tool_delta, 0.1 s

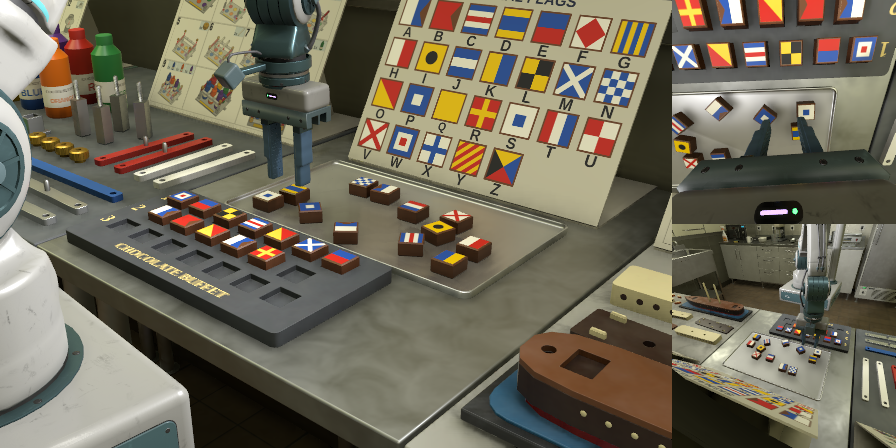R -67 360 983, 0 100 0, -77 0 63, 38. Camera 423, -1 41 91, 100 2 0

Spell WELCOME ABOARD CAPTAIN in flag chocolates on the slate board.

R468522509500499499500
